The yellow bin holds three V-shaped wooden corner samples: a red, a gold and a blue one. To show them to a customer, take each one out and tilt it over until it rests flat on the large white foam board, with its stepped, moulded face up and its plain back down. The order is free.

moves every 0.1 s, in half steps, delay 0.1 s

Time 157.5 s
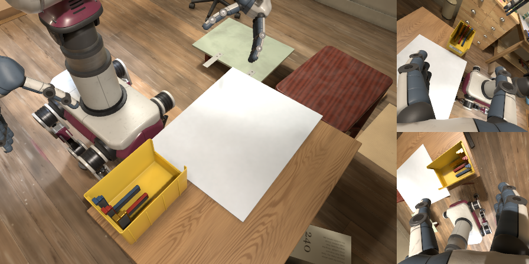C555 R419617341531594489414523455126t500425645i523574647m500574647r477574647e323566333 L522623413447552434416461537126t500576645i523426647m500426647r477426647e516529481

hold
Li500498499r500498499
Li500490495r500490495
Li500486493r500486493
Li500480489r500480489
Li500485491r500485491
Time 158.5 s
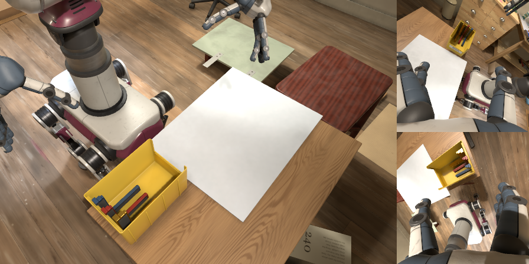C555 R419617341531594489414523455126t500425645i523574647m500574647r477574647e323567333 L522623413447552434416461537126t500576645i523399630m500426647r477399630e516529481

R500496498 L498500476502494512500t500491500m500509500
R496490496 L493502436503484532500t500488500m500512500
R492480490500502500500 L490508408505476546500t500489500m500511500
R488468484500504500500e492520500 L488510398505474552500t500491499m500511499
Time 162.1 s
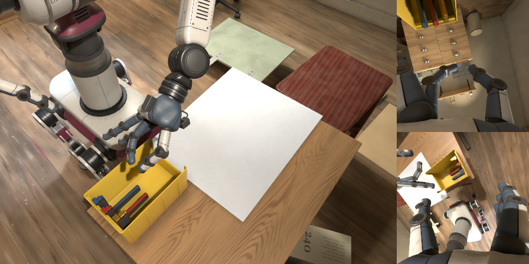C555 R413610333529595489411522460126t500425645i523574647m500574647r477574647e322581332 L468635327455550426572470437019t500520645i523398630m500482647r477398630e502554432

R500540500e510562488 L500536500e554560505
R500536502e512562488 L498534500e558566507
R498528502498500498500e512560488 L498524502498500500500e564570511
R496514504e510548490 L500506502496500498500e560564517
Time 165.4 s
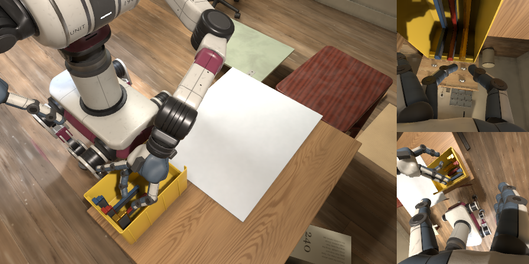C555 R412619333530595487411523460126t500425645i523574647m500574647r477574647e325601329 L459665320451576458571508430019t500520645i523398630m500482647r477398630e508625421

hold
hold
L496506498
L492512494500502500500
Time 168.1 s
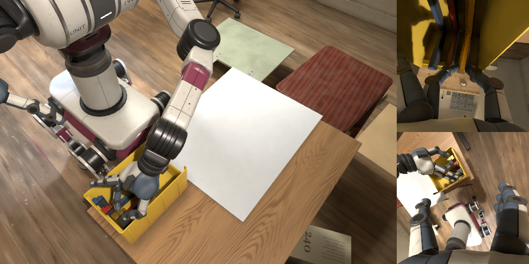C555 R412619334530595487411523460126t500425645i523574647m500574647r477574647e325601329 L453675315450576460570509429007t500512644i523400632m500487647r477404635e499628417

L508460508t500479488i500507505m500537476r500506504
L512434514t500484492i500507505m500529483r500505503
L516414520t500489495m500522489r500506504
L518402522t500487493i500504503m500526486r500506503
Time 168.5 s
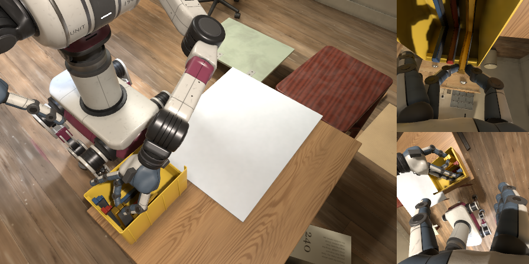C555 R412619334530595487411523460126t500425645i523574647m500574647r477574647e325601329 L455664317450576459570508429008t500513644i523410639m500487647r477411640e505622418

L520400524t500483492i500501501m500529483
L520400524t500480490m500532480r500502501
L516418520t500478488m500535477r500503502
L512444512t500476486m500538474r500504502
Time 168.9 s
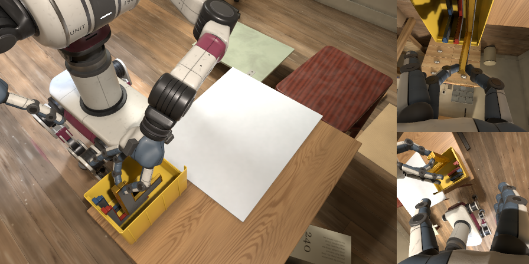C555 R412619334530595487411523460126t500425645i523574647m500574647r477574647e325601329 L459643322450576459570508429008t500513644i523412641m500488646r477416643e512613421

L506470506t500476487r500502501
L502486502m500539474
Lr500501500
hold
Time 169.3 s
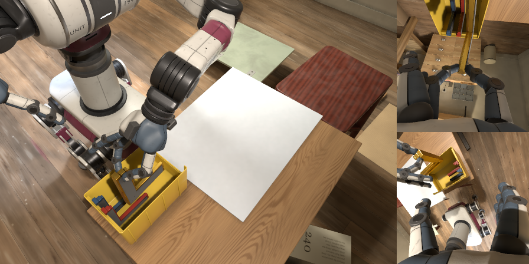C555 R412619334530595487411523460126t500425645i523574647m500574647r477574647e325601329 L460638323450576459570508429007t500512644i523412641m500487646r477419644e513610421

hold
L510502506500496502500r500502501
L522504514502490502500
L542506527504480504500
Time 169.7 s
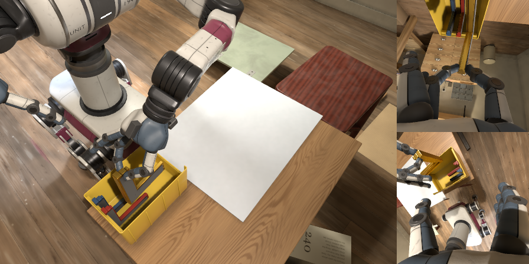C555 R412619334530595487411523460126t500425645i523574647m500574647r477574647e325601329 L462638325451576458573509432007t500512644i523412641m500487646r477422645e515611423

L555506537504470508500e549518553
L565502545504466510500e553520565
L567496545504464512500t500479489m500536476
L567488545504464512500t500483492m500531481r500501500
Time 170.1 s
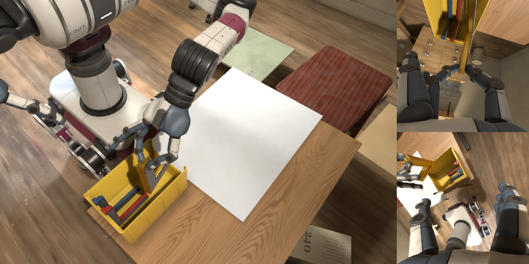C555 R412619334530595487411523460126t500425645i523574647m500574647r477574647e325601329 L476638333457574448586516451007t500512644i523412641m500487646r477422645e526614436

L569484547504464512500t500481490m500535478
L571484547504464514500t500478489m500538475
L569490545504464514500t500477488m500539473r500499500
L567502545502464514500
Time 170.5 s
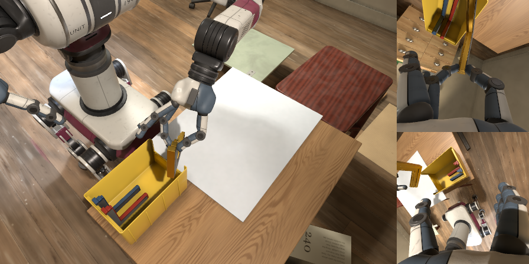C555 R412619334530595487411523460126t500425645i523574647m500574647r477574647e325601329 L489636341464572441593524473007t500513644i523412641m500488646r477423646e533614447

L567512543500466516500
L565530543500468516500e519532570
L561548539500470514500t500482492m500533480r500501500e511540568
L555568537500472514500t500488495i500501501m500525486r500502501e505546566
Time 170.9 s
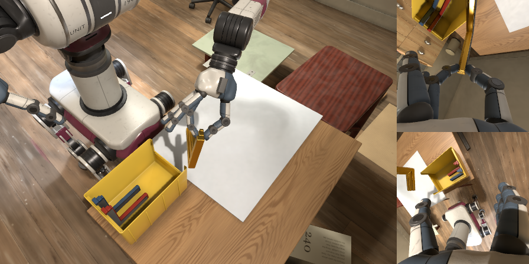C555 R412619334530595487411523460126t500425645i523574647m500574647r477574647e325601329 L503640350472569433594535497007t500513644i523412641m500488646r477422645e539617462

L551582535498474514500t500491497m500520490
L547594533498476512500i500501500r500501500
L545594529498478512500i500499499r500500499
L538588525498478512500
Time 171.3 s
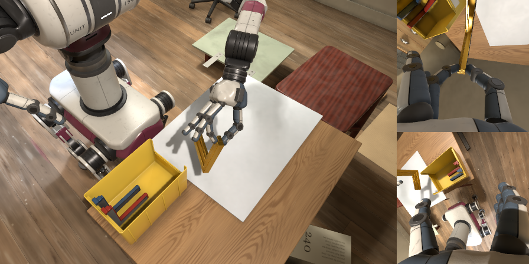C555 R412619334530595487411523460126t500425645i523574647m500574647r477574647e325601329 L515660357479565427588545515008t500514645i523415643m500488646r477424646e539630478

L528580519498478512500
L514566510498478512500
L506554504498480512500
L502536502498486508500
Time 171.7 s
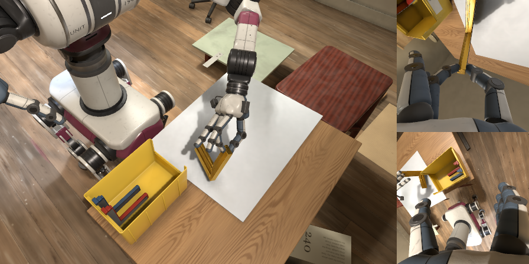C555 R412619334530595487411523460126t500425645i523574647m500574647r477574647e325601329 L519674360485562423580553527008t500514645i523416643m500488646r477424645e536637484

L500522500498492504500
L498510500498496502500
hold
hold
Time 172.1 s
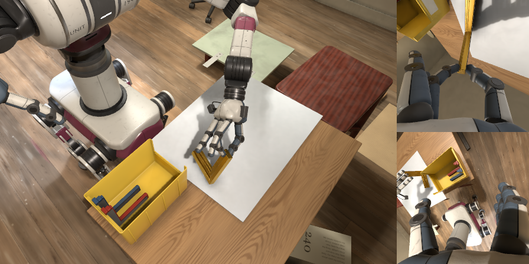C555 R412619334530595487411523460126t500425645i523574647m500574647r477574647e325601329 L519677360487561422578555530008t500514645i523416643m500488646r477424645e535640485

hold
L502500502t500495498i500498499m500510496
L504502502t500499500i500499500m500501500
L506504504t500502500m500499500e496506504
L506506506t500503500m500497500
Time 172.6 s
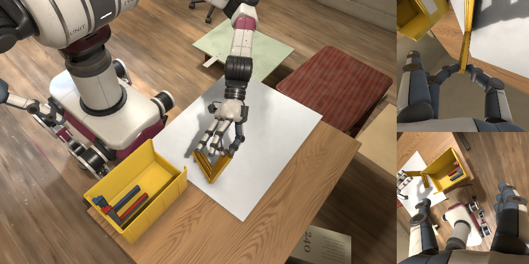C555 R412619334530595487411523460126t500425645i523574647m500574647r477574647e325601329 L520678360487561422578555530011t500515645i523416643m500486647r477424645e535640485

L508506508502498500500t500504500i500501500m500497500
L510508510t500508500i500495497m500492500r500493497
L516514512t500515500i500488492m500485500r500484492
L520524514t500513500i500486490m500487500r500485492
